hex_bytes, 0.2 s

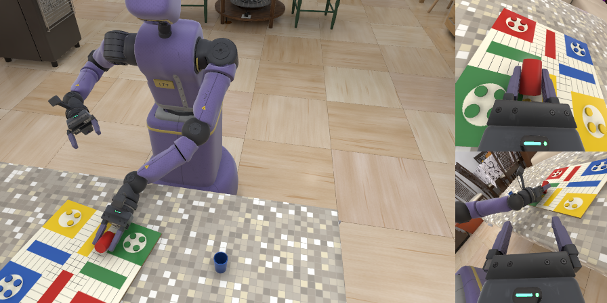R -413 647 754, 47 13 -87, -84 37 -40, 68. L -302 752 459, -32 33 -89, -95 -19 27, 33. Camera 1252, 1 68 73, 100 -2 0

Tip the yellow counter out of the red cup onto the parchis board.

80080080080080080000083480D7EE7DE8F982F95F
